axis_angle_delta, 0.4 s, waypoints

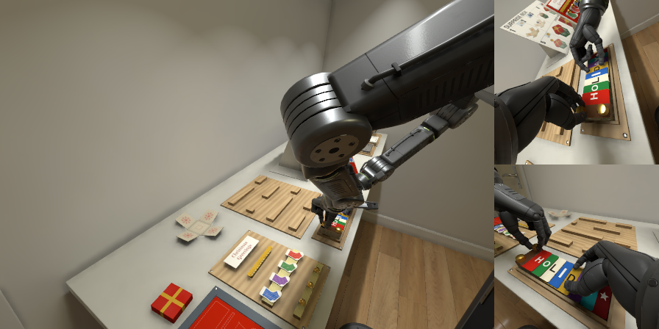R 320 -119 834, -9 64 -77, 99 16 2, 15, tips 14 20 104, 13 58 105, 5 36 62, -8 34 55, -17 33 50. L 337 -6 849, 2 -2 -100, -54 84 -3, 7, tips 14 -28 103, 21 -48 105, 5 -47 105, -8 -34 51, -17 -33 46. Base. Camera 236 597 1296, 49 -76 -42, -84 -55 2

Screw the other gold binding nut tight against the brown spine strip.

right position: -0.1 -0.1 -0.5; rotation: -0.70 -0.71 -0.07 0.4; gripper: 1.8; thumb: -1.2 -0.3 -0.1; index: -0.1 0.1 0.0; middle: -0.1 0.0 0.0; ring: 0.0 0.0 0.0; little: 0.0 0.0 0.0
left position: 0.1 -0.1 0.1; rotation: -0.01 0.00 -1.00 55.4; gripper: 0.0; thumb: 0.0 -1.0 -0.4; index: -0.2 0.6 -0.2; middle: -0.1 0.6 -0.3; ring: 0.0 0.0 -0.3; little: 0.0 0.0 -0.3
base: 0.0 0.0 0.0
